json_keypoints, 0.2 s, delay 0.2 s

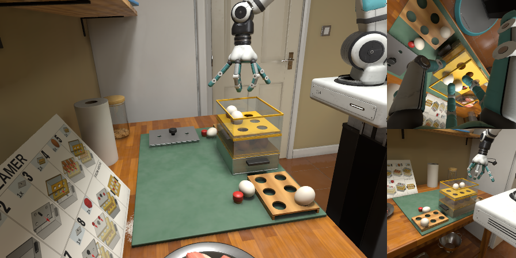R 431 -121 238, 3 15 -99, 6 99 15, 49, tips 0 -32 146, 113 -37 129, 19 26 146, -19 26 146, -113 -37 129. Base. Camera 751 756 459, -14 -91 -38, -99 16 -4
{"arm": {"points": [427.6, -139.3, 356.5, 429.0, -155.3, 232.7, 433.2, -87.5, 243.1], "thumb": [0.0, -32.2, 146.4], "index": [112.6, -36.6, 129.2], "middle": [19.2, 26.4, 146.5], "ring": [-19.2, 26.1, 146.5], "little": [-112.5, -36.8, 129.4]}, "base": [0.0, 0.0, 0.000]}

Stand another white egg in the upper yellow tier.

{"arm": {"points": [395.7, -198.6, 330.2, 392.6, -205.6, 205.6, 415.6, -142.4, 220.5], "index": [112.6, -36.7, 129.1], "middle": [19.4, 26.4, 146.4], "ring": [-19.2, 26.3, 146.4], "little": [-112.5, -36.9, 129.5]}}
